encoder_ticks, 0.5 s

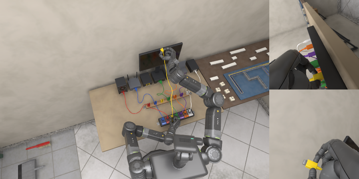R joints 110 24 -69 80 29 -69 142, 687 -81 555, 80 59 -11, 60 -80 2, 5, tips 18 32 107, 18 60 108, 7 45 63, -10 43 56, -22 42 51. L joints 68 5 -110 114 -21 -80 21, 391 -139 51, 94 5 -34, -8 99 -7, 2, tips 14 -35 123, 16 -60 125, 6 -45 63, -10 -43 56, -22 -41 51. Torso joints 249. Base. Camera -51 219 1461, 48 -7 -88, -20 -98 -4
3297,2317,1262,2964,2375,1264,3667,5,18,32,107,18,60,108,7,45,63,-10,43,56,-22,42,51,2825,2102,797,3350,1814,1139,2284,2,14,-35,123,16,-60,125,6,-45,63,-10,-43,56,-22,-41,51,249,0,0,2048

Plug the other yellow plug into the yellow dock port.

3298,2317,1262,2965,2376,1263,3667,0,18,37,104,20,52,105,7,45,63,-10,43,56,-22,42,51,2818,2101,793,3350,1811,1134,2283,0,25,-72,103,24,-21,102,6,-45,63,-11,-43,56,-22,-41,51,249,0,0,2048
